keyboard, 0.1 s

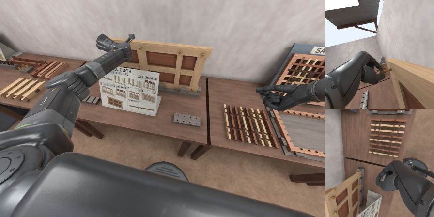R 389 314 307, -56 40 73, 48 87 -11, 0, tips 15 43 123, 17 54 125, 6 44 68, -10 42 60, -22 40 55. L -353 327 700, -50 61 62, 69 71 -14, 2, tips 16 -35 125, 16 -59 126, 6 -45 62, -10 -43 56, -22 -42 51. Base. Head 13 55. Camera 673, 0 82 57, 100 0 0

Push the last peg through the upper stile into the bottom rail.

L> x2
